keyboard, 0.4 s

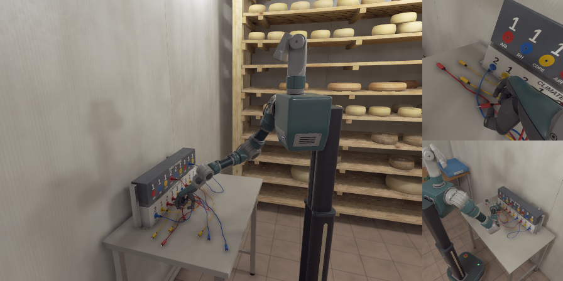R -152 683 1132, -2 97 -26, -100 1 10, 13, tips 17 27 106, 18 67 108, 7 44 74, -10 40 66, -22 39 60. Base. Camera 733, -1 27 96, 100 2 0

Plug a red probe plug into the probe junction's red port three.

> f27 i2 q11 x1
